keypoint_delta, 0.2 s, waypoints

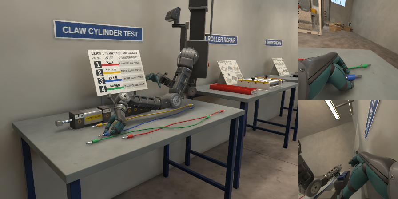R 43 243 1755, 11 41 -90, -72 -60 -36, 96, tips 15 -12 123, 21 106 124, 4 106 125, -13 107 122. L -199 399 1062, -56 70 -44, -63 -1 78, 16, tips 15 -25 124, 15 -68 125, 6 -43 75, -10 -40 66. Base. Camera 413, 0 21 98, 100 -1 0

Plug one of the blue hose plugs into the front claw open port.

R500500500t500500500i500500500m500500500r500500500 L499503500499502503505502497t500500500i501500500m500500500r500500500 B500500500
